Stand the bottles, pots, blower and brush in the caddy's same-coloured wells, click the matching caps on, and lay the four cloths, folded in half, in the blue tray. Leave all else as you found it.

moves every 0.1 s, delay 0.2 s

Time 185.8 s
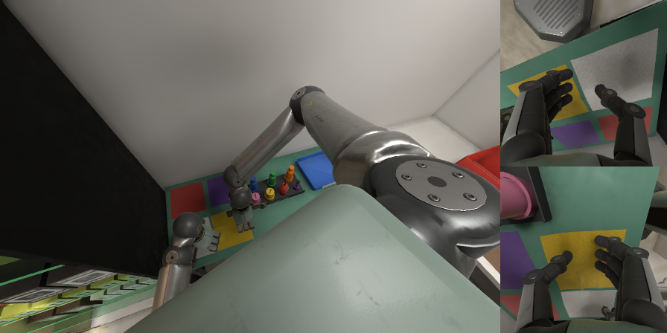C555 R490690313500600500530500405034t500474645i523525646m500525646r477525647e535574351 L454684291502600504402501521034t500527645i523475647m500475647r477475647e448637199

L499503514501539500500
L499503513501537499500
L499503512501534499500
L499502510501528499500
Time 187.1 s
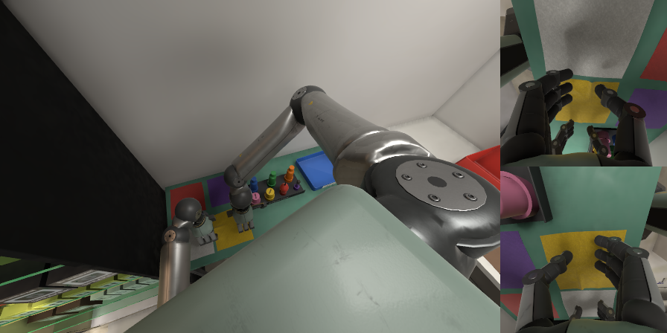C555 R490690313500600500531500405034t500474645i523525646m500525646r477525647e535574351 L455687302506600502469500595034t500527645i523475647m500475647r477475647e456636212

R500511501
R500512501
R500510501
R499507501
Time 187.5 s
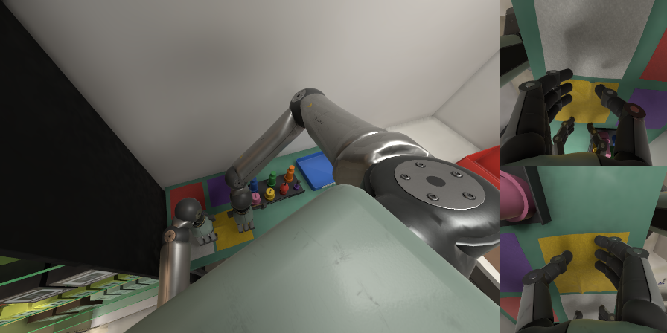C555 R490693313500600500531500405034t500474645i523525646m500525646r477525647e535575350 L454687302506600502469500595034t500527645i523475647m500475647r477475647e456636212

R499505501
R499504500
R499504499
hold
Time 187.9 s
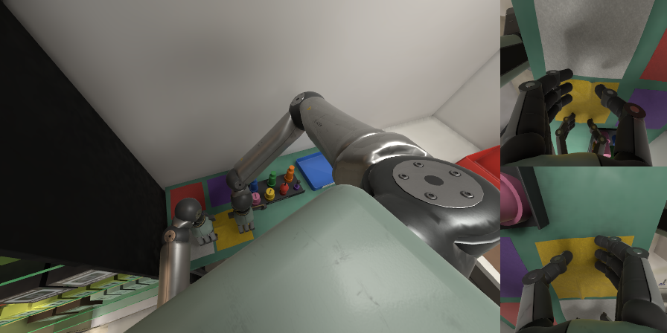C555 R491696314500600500531500405034t500474645i523525646m500525646r477525647e535577350 L454687302506600502469500595034t500527645i523475647m500475647r477475647e456636212

R498502500
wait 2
Rt500503500i500498500m500498500r500498500
Rt500503499i500499500m500499500r500499500
Rt500508498i500496499m500496499r500496499
Rt500513496i500494499m500494499r500494499
Rt500512496i500493498m500494498r500493498
